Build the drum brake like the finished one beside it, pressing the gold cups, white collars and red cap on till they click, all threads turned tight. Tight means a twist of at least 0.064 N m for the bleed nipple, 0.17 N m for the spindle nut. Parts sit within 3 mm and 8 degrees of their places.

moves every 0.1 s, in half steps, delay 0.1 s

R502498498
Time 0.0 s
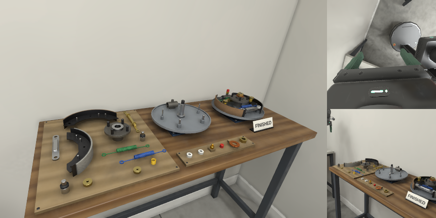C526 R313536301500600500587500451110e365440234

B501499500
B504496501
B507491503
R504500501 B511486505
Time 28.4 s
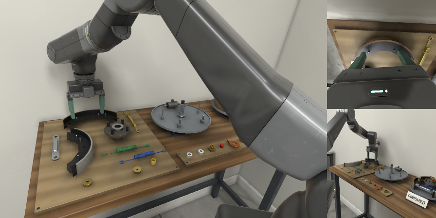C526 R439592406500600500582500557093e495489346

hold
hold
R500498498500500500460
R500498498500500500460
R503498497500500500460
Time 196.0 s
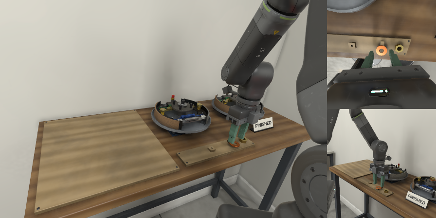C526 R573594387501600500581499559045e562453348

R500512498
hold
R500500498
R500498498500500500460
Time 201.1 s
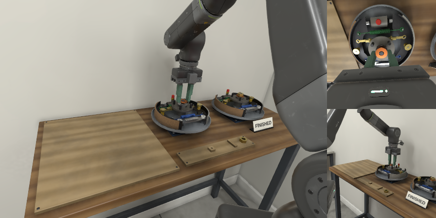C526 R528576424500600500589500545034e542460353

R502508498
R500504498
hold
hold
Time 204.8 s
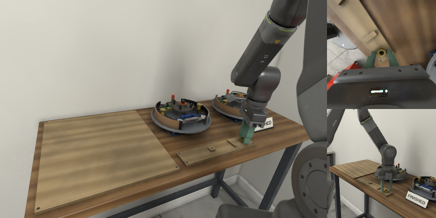C526 R585597396500600500505500600035e569456354

hold
R500500498500500500465
hold
hold
hold
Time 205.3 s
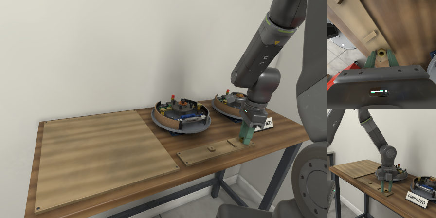C526 R585597395500600500504500600023e569457355

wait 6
R498498500
hold
R498498498
hold
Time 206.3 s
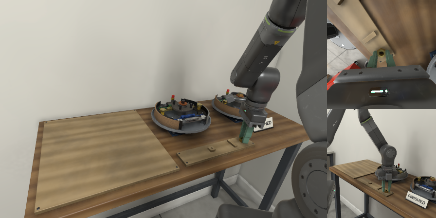C526 R585597396500600500505500600023e569457355

hold
R498488498
R494472501500498500500
R477444509500488500500
R456420521500476500500
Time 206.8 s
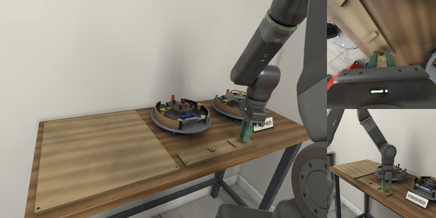C526 R583590397500600500501500600023e568453350

R426408534500462500500
R401410547500450500500
R389432553500442502500
R385456554500440502500
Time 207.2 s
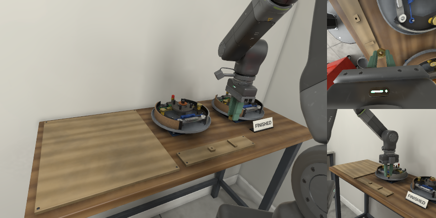C526 R566573405501600500471500596023e560449341

R385478556500438502500
R385494556502440502500
R394500552502444502500
R408500545502450500500
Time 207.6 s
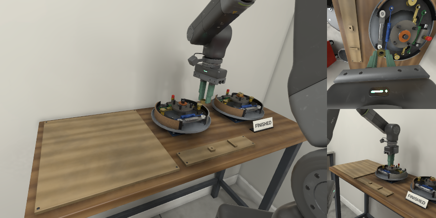C526 R540569418500600499431500572023e549454347

R436500530502466500500
R463502516500482502500
R487506505500492502500
R498512500
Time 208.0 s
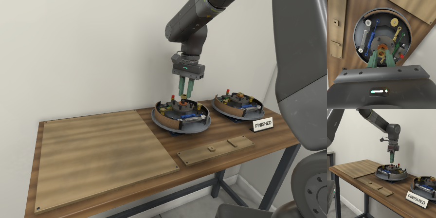C526 R528570424500600499416500555023e544458351

hold
R502502498
hold
hold
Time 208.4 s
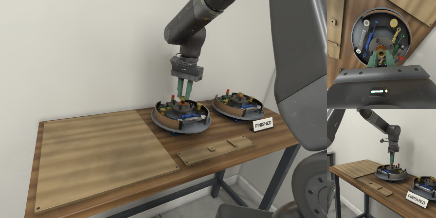C526 R528572424500600500416500555023e543458351

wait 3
R503496497
hold
R502498498
hold
hold
R502498498
R504498499502498498500
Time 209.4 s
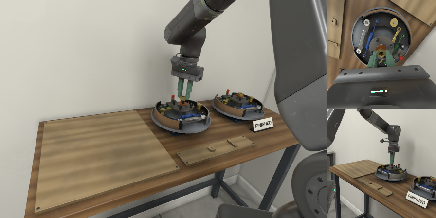C526 R528572424500600500416500555023e543458351

R504500499
R502504498
R500508498
R500510498
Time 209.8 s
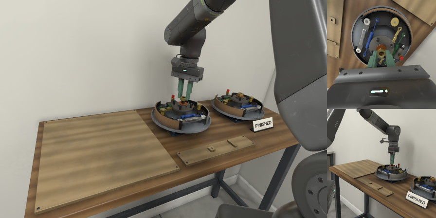C526 R528573424501600500416500554023e543459351

R500510498
R502510498
hold
hold
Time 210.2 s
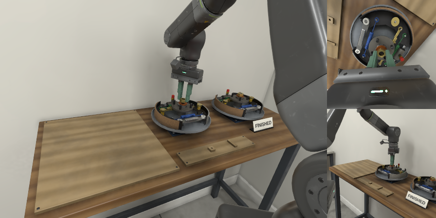C526 R528574424501600500416500554023e543459352

R501502496500548500500
R501500496500596500500
R501500496500612500500
R501500496500612500500
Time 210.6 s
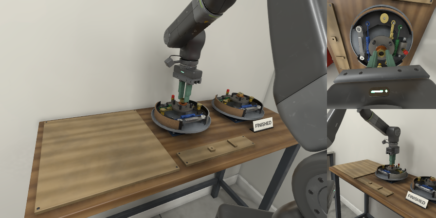C526 R528574424501600500468500595023e543459352

R501500496502614500500
R501500496502614500500
R501500496500612500500
R500500498500612500500
